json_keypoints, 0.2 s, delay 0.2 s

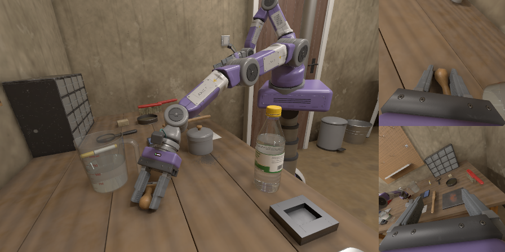R 411 -10 290, 59 77 -24, 72 -63 -28, 94. L 296 878 22, 0 75 -66, 99 8 9, 42. Camera 30 1117 327, 45 -82 -35, -88 -46 -7
{"right": {"points": [340.2, -102.9, 319.5, 369.5, 26.0, 306.2, 451.8, -46.4, 274.7]}, "left": {"points": [296.5, 788.3, 101.4, 326.6, 880.6, 24.4, 265.5, 875.5, 19.0]}}

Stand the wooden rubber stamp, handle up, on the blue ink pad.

{"left": {"points": [296.4, 788.3, 101.7, 323.2, 880.4, 24.5, 269.0, 875.8, 19.6]}}
